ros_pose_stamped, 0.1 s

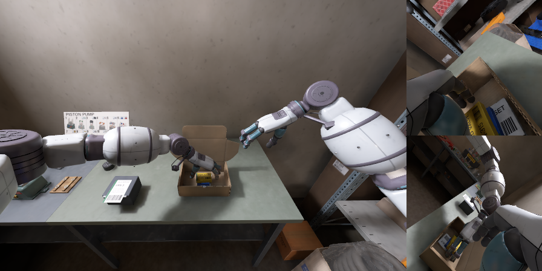R 669 -225 285, 22 17 -96, -12 98 15, 88, tips 21 4 153, 30 112 155, 6 112 155. L 706 -10 50, 17 -3 -99, 1 100 -3, 110, tips 21 10 153, 30 -120 155, 5 -120 155. Base. Head 0 33. Camera 215 0 621, 84 0 -54, 0 -100 0
right_pose: {position: {x: 0.6690, y: -0.2251, z: 0.2847}, orientation: {x: -0.054, y: 0.988, z: 0.080, w: 0.117}}
right_gripper: {position: 0.0876}
right_thumb: {thumb_x: 0.0214, thumb_y: 0.0037, thumb_z: 0.1533}
right_index: {index_x: 0.0298, index_y: 0.1116, index_z: 0.1549}
right_middle: {middle_x: 0.0056, middle_y: 0.1118, middle_z: 0.1549}
left_pose: {position: {x: 0.7061, y: -0.0096, z: 0.0501}, orientation: {x: 0.004, y: 0.996, z: -0.014, w: 0.084}}
left_gripper: {position: 0.1098}
left_thumb: {thumb_x: 0.0209, thumb_y: 0.0105, thumb_z: 0.1528}
left_index: {index_x: 0.0298, index_y: -0.1195, index_z: 0.1546}
left_middle: {middle_x: 0.0055, middle_y: -0.1198, middle_z: 0.1547}
base: {forward: 0.0000, left: 0.0000, turn_left: 0.000}
head: {pan: -0.001, tilt: 0.575}

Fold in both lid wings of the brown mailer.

right_pose: {position: {x: 0.6693, y: -0.2249, z: 0.2845}, orientation: {x: -0.054, y: 0.989, z: 0.080, w: 0.117}}
right_thumb: {thumb_x: 0.0213, thumb_y: 0.0040, thumb_z: 0.1533}
right_index: {index_x: 0.0298, index_y: 0.1118, index_z: 0.1549}
right_middle: {middle_x: 0.0056, middle_y: 0.1120, middle_z: 0.1549}
left_pose: {position: {x: 0.7061, y: -0.0096, z: 0.0601}, orientation: {x: 0.005, y: 0.996, z: -0.014, w: 0.084}}
left_gripper: {position: 0.1095}
left_thumb: {thumb_x: 0.0216, thumb_y: 0.0090, thumb_z: 0.1529}
left_index: {index_x: 0.0298, index_y: -0.1201, index_z: 0.1546}
left_middle: {middle_x: 0.0055, middle_y: -0.1211, middle_z: 0.1548}
base: {forward: -0.0001, left: 0.0000, turn_left: 0.000}
